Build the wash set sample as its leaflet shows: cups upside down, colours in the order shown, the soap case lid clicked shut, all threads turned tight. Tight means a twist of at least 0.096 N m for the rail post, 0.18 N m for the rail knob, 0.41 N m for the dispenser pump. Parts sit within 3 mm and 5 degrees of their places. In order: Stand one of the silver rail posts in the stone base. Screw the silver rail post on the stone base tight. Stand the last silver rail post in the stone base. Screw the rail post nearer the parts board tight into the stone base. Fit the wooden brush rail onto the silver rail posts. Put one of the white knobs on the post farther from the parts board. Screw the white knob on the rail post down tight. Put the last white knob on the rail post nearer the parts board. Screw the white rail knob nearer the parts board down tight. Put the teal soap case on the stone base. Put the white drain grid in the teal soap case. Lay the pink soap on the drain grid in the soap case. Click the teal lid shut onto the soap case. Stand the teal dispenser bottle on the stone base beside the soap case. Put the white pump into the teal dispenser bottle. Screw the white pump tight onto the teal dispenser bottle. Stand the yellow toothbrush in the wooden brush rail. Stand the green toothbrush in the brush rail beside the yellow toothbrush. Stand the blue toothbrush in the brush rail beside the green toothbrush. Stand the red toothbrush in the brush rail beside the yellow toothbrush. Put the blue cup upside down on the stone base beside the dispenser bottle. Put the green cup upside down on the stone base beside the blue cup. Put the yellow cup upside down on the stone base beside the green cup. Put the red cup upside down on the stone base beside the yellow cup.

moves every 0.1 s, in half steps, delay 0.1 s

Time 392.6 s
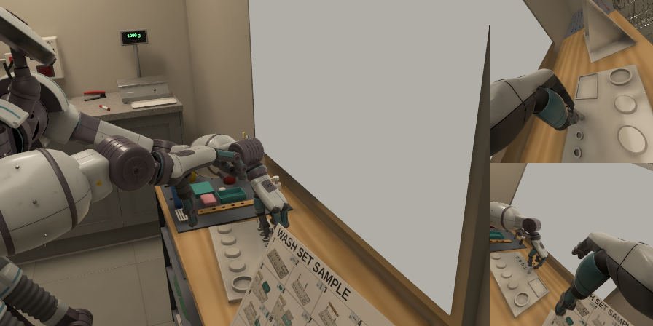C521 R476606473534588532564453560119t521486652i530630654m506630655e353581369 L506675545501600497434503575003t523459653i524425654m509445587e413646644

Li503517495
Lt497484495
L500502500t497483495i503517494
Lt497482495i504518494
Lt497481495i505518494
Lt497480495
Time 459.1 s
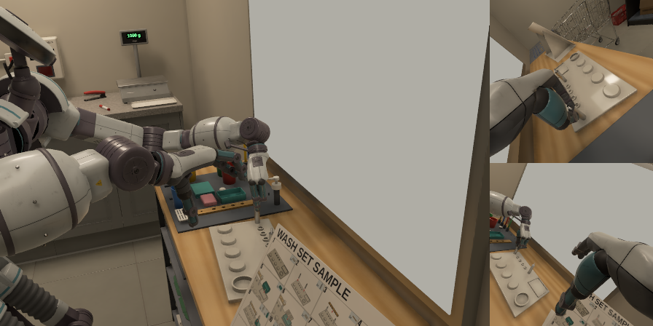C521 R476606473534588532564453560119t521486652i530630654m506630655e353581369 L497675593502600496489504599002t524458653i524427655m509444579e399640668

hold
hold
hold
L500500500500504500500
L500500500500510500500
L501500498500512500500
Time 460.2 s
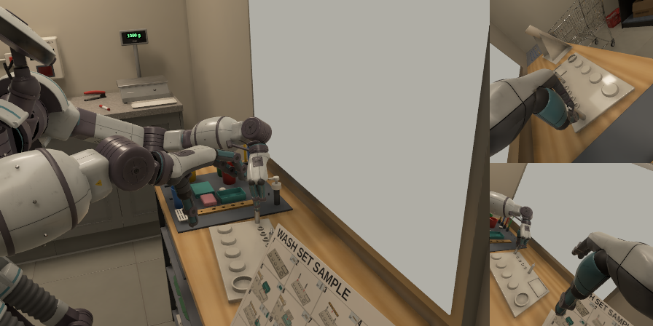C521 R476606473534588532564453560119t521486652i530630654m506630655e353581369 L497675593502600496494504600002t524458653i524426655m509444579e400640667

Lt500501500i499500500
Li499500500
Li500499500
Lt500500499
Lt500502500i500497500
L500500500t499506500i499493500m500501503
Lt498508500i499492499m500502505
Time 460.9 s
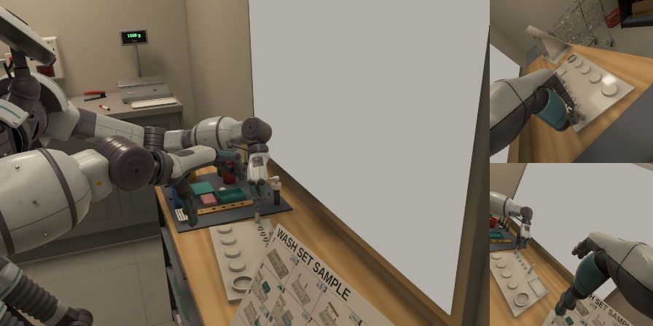C521 R476606473534588532564453560119t521486652i530630654m506630655e353581369 L497675593502600496495504600007t524461653i524424655m509444579e400640667

Lt498505500i499495500m500501509
Lm500501509
Lm500500507
L500498500t499500500m500500503
L500490500m500499503
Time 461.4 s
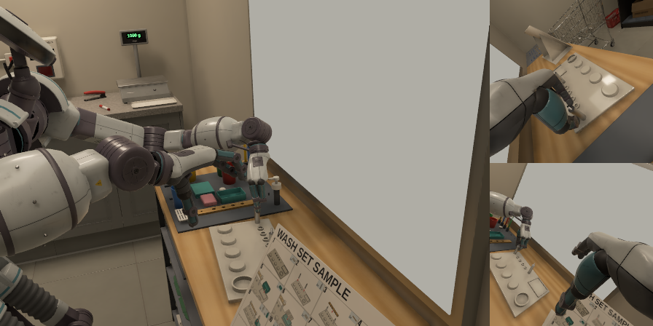C521 R476606473534588532564453560119t521486652i530630654m506630655e353581369 L497675593502600496495504600016t522468653i523416655m509446590e400640667

L500480500
L499466502
L499456502500498500500
L500452504500494500500
L501456507500492500500
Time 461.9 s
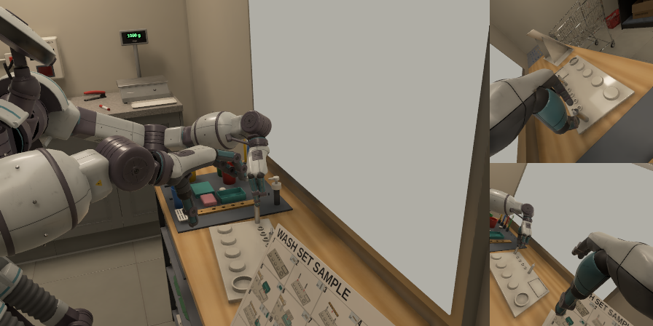C521 R476606473534588532564453560119t521486652i530630654m506630655e353581369 L497668593502600496494504600017t522468653i523416655m509445593e401638668

L498466512500490500500
L495478520501484503500
L495490534501476503500
L493496544500472500500e461494538
L490500554500468500500
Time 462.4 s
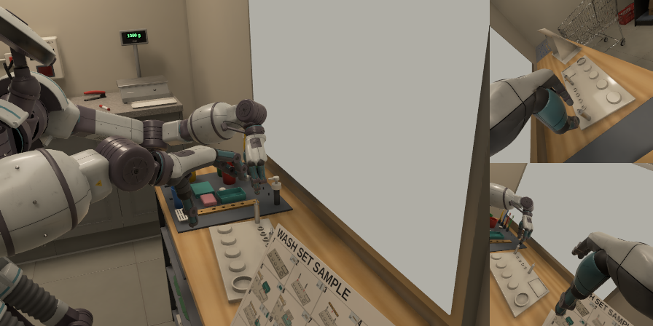C521 R476606473534588532564453560119t521486652i530630654m506630655e353581369 L496660598502600497480503598017t522468653i523416655m509445593e398635673

L489498556500464500500
L489500556499462502500
L491502557500464500500
L493500558500464500500
L488500558500464500500
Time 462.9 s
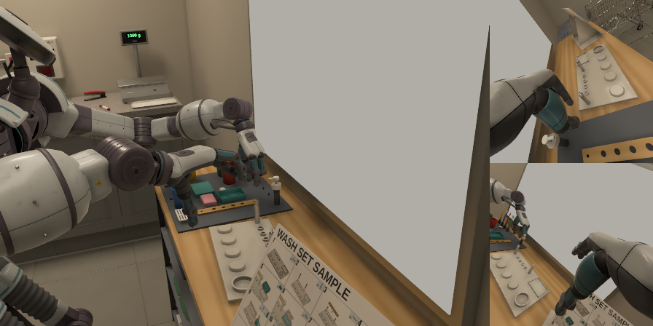C521 R476606473534588532564453560119t521486652i530630654m506630655e353581369 L493659613502600498449503586017t522468653i523416655m509445593e385634683

L490500559500464500500
L491500557502464501500
L489500556502462501500
L489500556500462500500e457484528
L489500556500464500500e459484528
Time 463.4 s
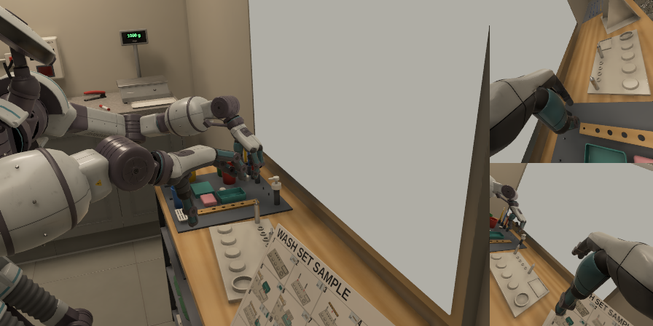C521 R476606473534588532564453560119t521486652i530630654m506630655e353581369 L491659629502600499423502564017t522468653i523416655m509445593e372632691

L491498557502464501500e465486522
L491500557502464501500e464488519
L491500557500464500500
L490508551500466500500
L493510546502470501500
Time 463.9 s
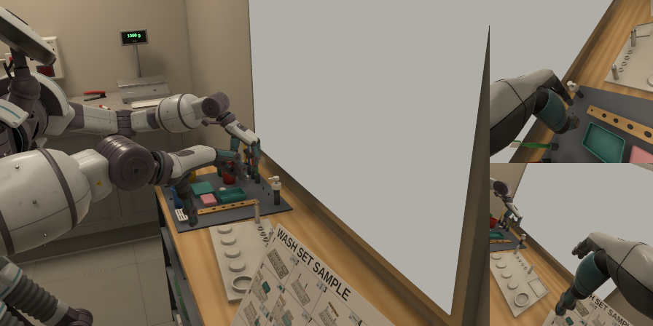C521 R476606473534588532564453560119t521486652i530630654m506630655e353581369 L488659644501600499406501534017t522468653i523416655m509445593e362628697

L495520534502476501500
L497530521502482501500
L499538511502488501500
L499542506500492500500
L500540504500494500500
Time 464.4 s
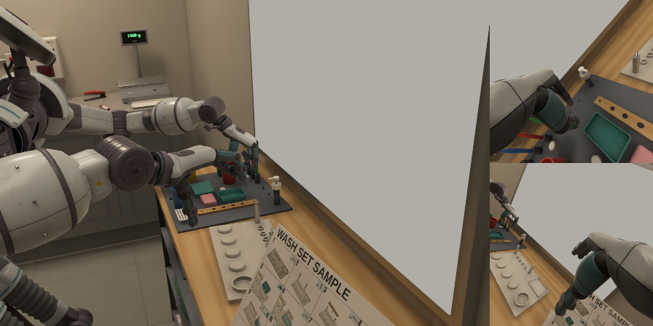C521 R476606473534588532564453560119t521486652i530630654m506630655e353581369 L487666652500600500401500513017t522468653i523416655m509445593e357629699

L501534503
L500520500
hold
hold
hold
hold
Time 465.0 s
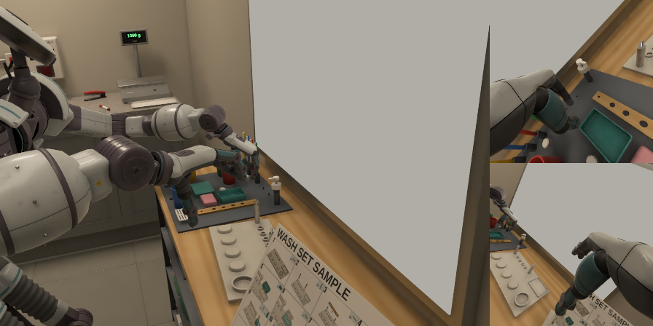C521 R476606473534588532564453560119t521486652i530630654m506630655e353581369 L487673653500600500401500511017t522468653i523416655m509445593e356632698

L497516489
L495532476
L492548470
L492554473
L497550485
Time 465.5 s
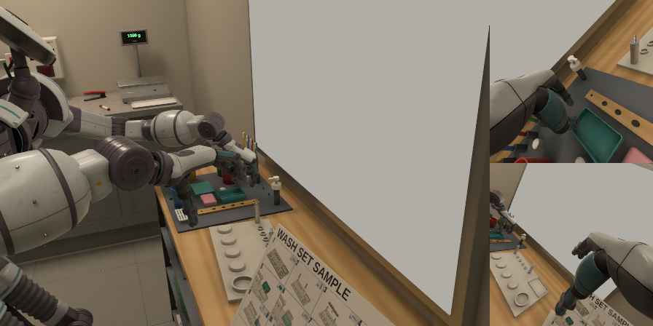C521 R476606473534588532564453560119t521486652i530630654m506630655e353581369 L485680648500600500401500511017t522468653i523416655m509445593e355635697

L505536498
L518518505e512502495
L527506508
L533500511
L532500509
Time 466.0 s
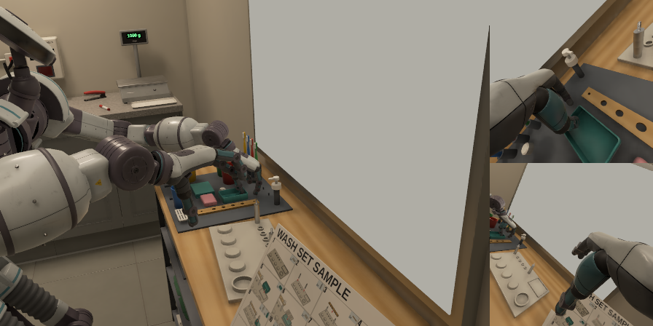C521 R476606473534588532564453560119t521486652i530630654m506630655e353581369 L489687648500600500401500511017t522468653i523416655m509445593e357638694

L533498511
L532498513
L523490508
L512478502
L502466497501506498500
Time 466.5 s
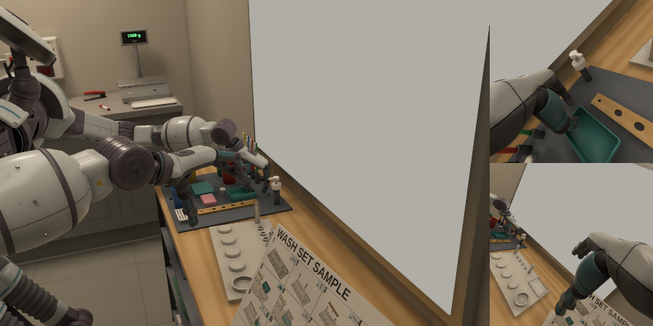C521 R476606473534588532564453560119t521486652i530630654m506630655e353581369 L497685651500600500401500511017t522468653i523416655m509445593e364639692

L494462490500512500500
L492462486500520500500
L492466482500526500500
L492468482500528500500
L494472483500528500500
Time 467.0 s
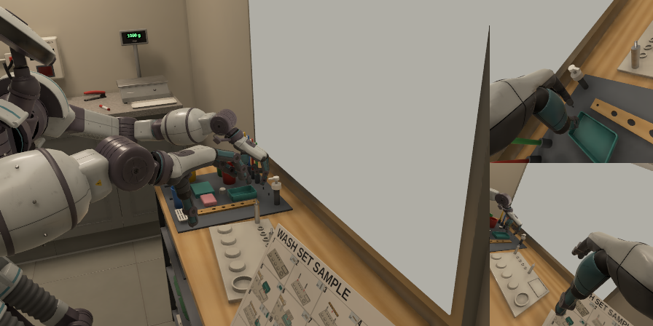C521 R476606473534588532564453560119t521486652i530630654m506630655e353581369 L495676648500600501404500527017t522468653i523416655m509445593e365635693

L496478486499522502500
L497484489499514502500
hold
hold
L500500500
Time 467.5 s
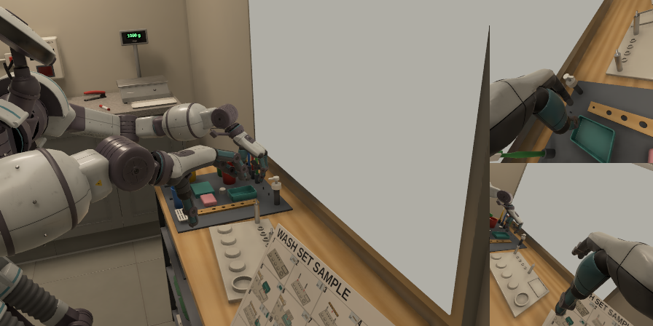C521 R476606473534588532564453560119t521486652i530630654m506630655e353581369 L495671645500600501409500541017t522468653i523416655m509445593e367633694

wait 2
Lt500501501i500498501
Lt500510502i499487502
Lt499527502i498471501
Lt500538500i499462498
Lt500535497i500469496
hold
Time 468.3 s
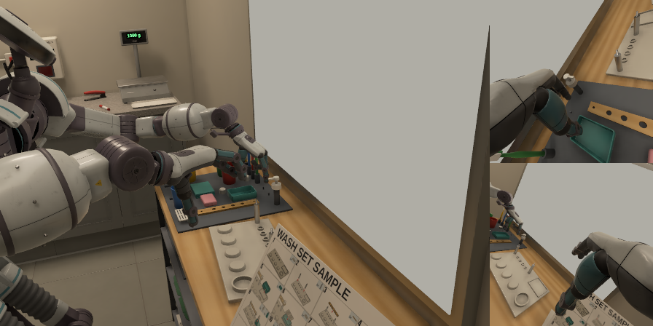C521 R476606473534588532564453560119t521486652i530630654m506630655e353581369 L495671645500600500409500540056t521493655i521387657m509445593e367633694

hold
hold
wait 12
L498500499500502500500t500496501i500504501
L496502495500508500500t500492502i500510502
L489504491500514500500t500489501i500512501
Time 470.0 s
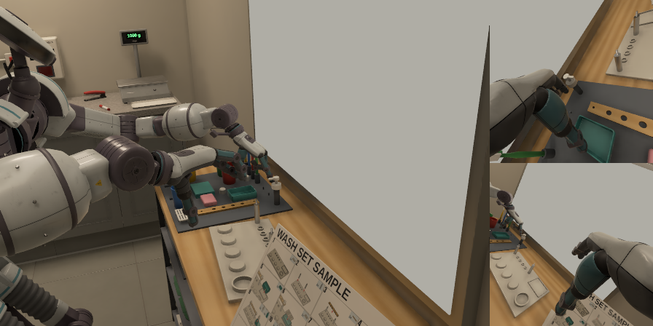C521 R476606473534588532564453560119t521486652i530630654m506630655e353581369 L494671645500600500409500541084t521513652i522372653m509445593e367633694

L483508486500520500500t500489500i500512500
L477510480498526499500t500489500i500510500
L472512475498532499500t500490500i500510500
L471512474499534502500t500490500i500510497e498496503
L471514474499536502500t500491497i500511491
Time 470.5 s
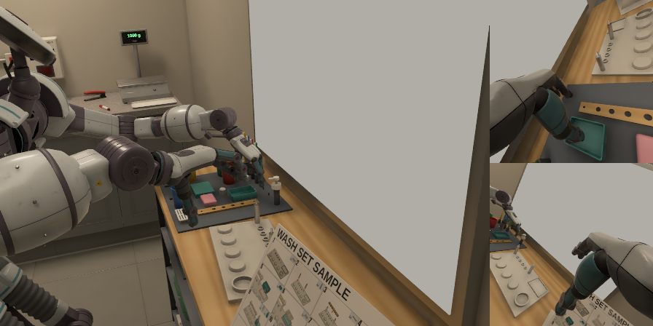C521 R476606473534588532564453560119t521486652i530630654m506630655e353581369 L489673640501600500419501559057t521496653i522391655m509445593e365633694

L472512475500536500500t501490491i502510486
L471514474499536502500t502490485i503509485
L471512474499536502500t502491484i502508490
L472514473499536502500i501503495
L472514473499534502500t500495495i500503499
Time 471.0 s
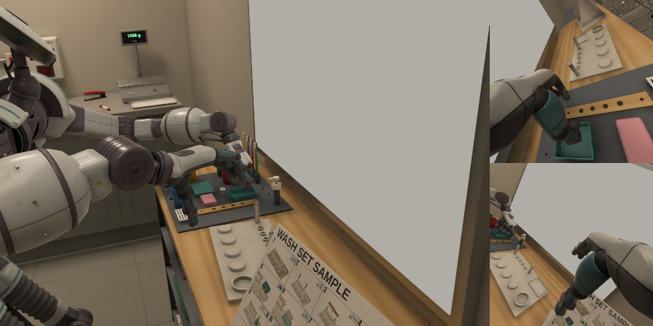C521 R476606473534588532564453560119t521486652i530630654m506630655e353581369 L481677633501600500444501583031t524479639i525409636m509445593e365634694

L474516476499530502500t500496498
L480520482502526501500i500501500
L486524488502520501500
L492524493499514502500i500503499m500500499
L497514498t500499500i500500499m499500500
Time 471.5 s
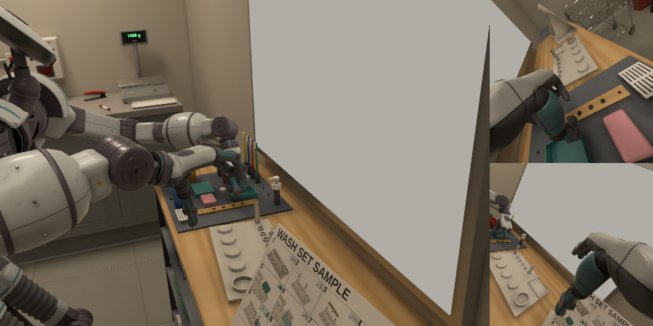C521 R476606473534588532564453560119t521486652i530630654m506630655e353581369 L475682627501600500468500595025t524473634i525411635m509445593e367636692

Li500499500
L500500500
hold
hold
L485504494
L470510488502498501500
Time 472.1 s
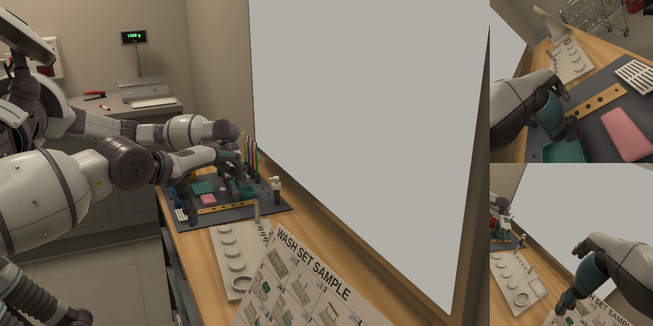C521 R476606473534588532564453560119t521486652i530630654m506630655e353581369 L474684627500600500470500595024t524472634i525411635m508445593e367637691

L471518491
L484524496501498498500
L492532498e490504501
L497534498
L500520500
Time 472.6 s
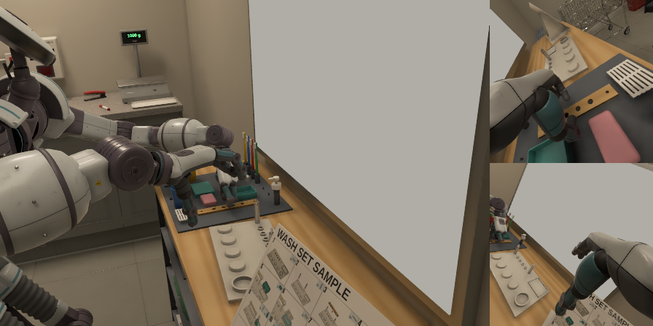C521 R475606473534588532564453560119t521486652i530630654m506630655e353581369 L469689625500600501469499595024t524472634i525411635m508445593e362638692

hold
hold
hold
hold
L500504500
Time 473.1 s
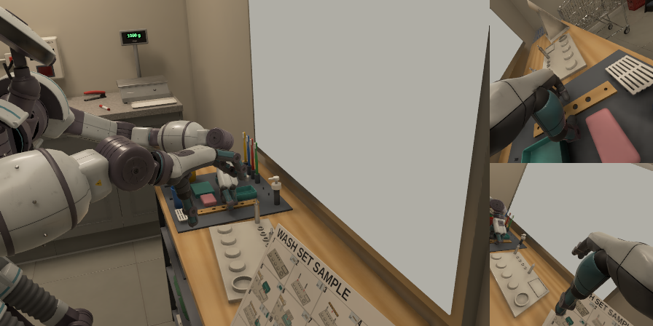C521 R476606473534588532564453560119t521486652i530630654m506630655e353581369 L469692625500600500469500595024t524472634i525411635m508445593e362639692

L500508500
L498508499499500502500
L498508499
L500508500
L499508502
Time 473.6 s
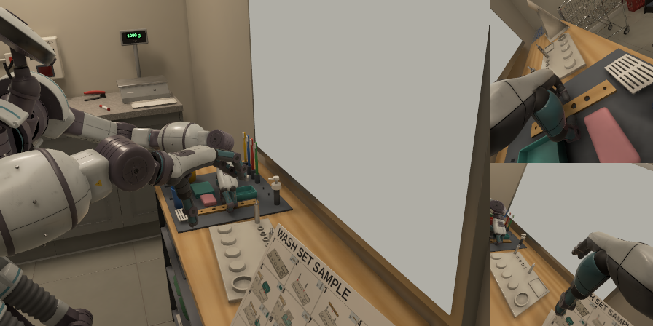C521 R476606473534588532564453560119t521486652i530630654m506630655e353581369 L469693625500600500469500595024t524472634i525411635m508445593e362639692

L500500500i500500501
hold
hold
L499500502
hold
hold
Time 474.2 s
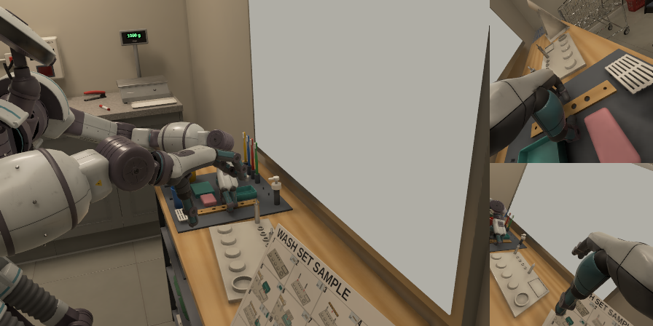C521 R476606473534588532564453560119t521486652i530630654m506630655e353581369 L469693625500600500469500595024t524472634i525411635m508445593e362640692

Lt500497500i500503500
Lt500495500i500505500
Li500505500
Li500505500
Lt500498500i500505500
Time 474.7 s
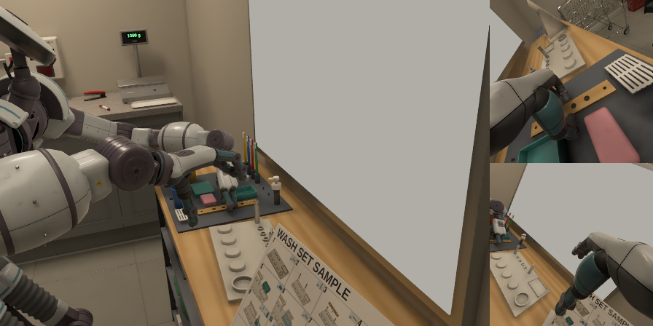C521 R476606473534588532564453560119t521486652i530630654m506630655e353581369 L468693625500600500469500595017t524468634i525416635m508445593e362639692

Lt500501499i500502499
L500502500t501495497i501506497m501500497
Lt501489496i502511495m501501496
L500502500t501487495i502513494m500500496
L500504500t502486495i503515494m500500496
Lt502485495m500500496
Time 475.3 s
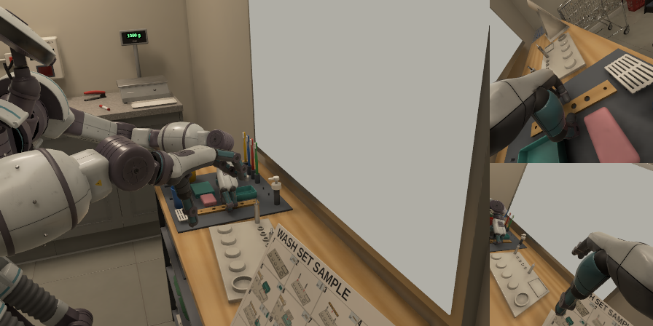C521 R476606473534588532564453560119t521486652i530630654m506630655e353581369 L468693625500600500469500595015t524467633i526418635m509446589e362640692

L500502500m500500496
Lm500500496
L500504500
Lm500500496
hold
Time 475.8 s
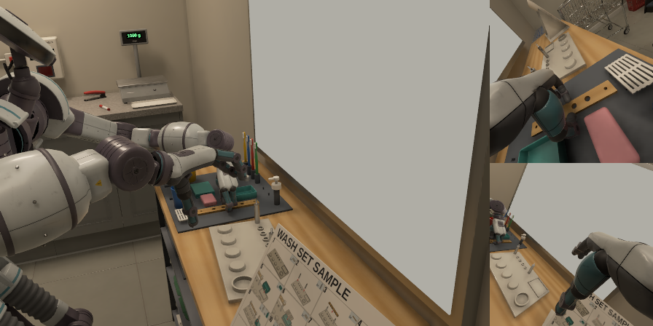C521 R476606473534588532564453560119t521486652i530630654m506630655e353581369 L469693625500600500469500595014t525467633i527419635m509445583e362639692

hold
L500502500m500499498
hold
hold
L500492500
L500480500
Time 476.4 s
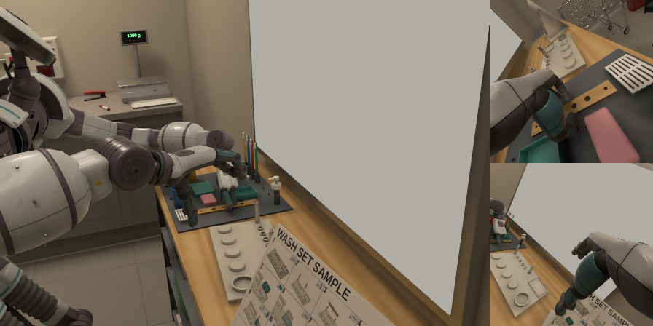C521 R476606473534588532564453560119t521486652i530630654m506630655e353581369 L468693625499600500469500595015t525467633i527419635m509444579e362639692

L501462498498498499500
L503450495498496499500
L504448493500494500500
L505450491500492500500
L505452491500490500500
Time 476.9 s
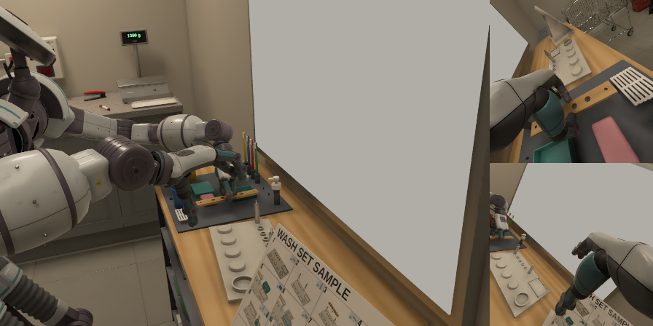C521 R476606473534588532564453560119t521486652i530630654m506630655e353581369 L469682624500600500466500594015t525467634i527419635m509444579e362637693

L507452488500486500500
L512442479499480502500
L518434469499472502500
L523442458500466500500
L527458451501464498500
